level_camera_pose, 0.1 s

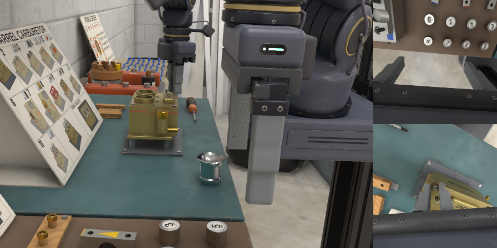R -19 225 1028, 0 100 0, 51 0 -86, 14. L 62 139 351, 0 100 0, -3 0 100, 110. Base. Camera 1128, 1 30 96, 100 -5 0
R495556507500600500551500414014 L515535338500600500497500600110 B500500500

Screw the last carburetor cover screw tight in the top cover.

R495556507500600500551500414000
